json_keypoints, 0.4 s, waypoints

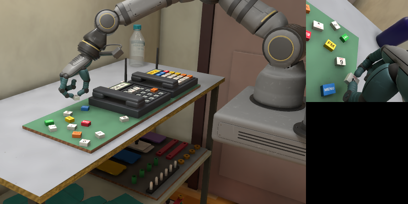R 514 326 754, 0 -1 -100, 39 92 -1, 5, tips 15 26 90, 15 50 92, 6 37 57. Base. Camera -121 992 1094, 47 -80 -36, -85 -52 4
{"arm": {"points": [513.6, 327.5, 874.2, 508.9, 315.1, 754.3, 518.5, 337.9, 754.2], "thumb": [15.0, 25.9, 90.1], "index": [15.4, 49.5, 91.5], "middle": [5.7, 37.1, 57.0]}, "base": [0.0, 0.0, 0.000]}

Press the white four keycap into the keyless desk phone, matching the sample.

{"arm": {"points": [476.9, 287.4, 906.4, 479.4, 277.6, 786.4, 473.9, 296.8, 786.4], "thumb": [15.0, 32.4, 87.6], "index": [16.5, 43.6, 89.4], "middle": [5.7, 37.1, 54.4]}, "base": [0.1, -0.1, 0.000]}
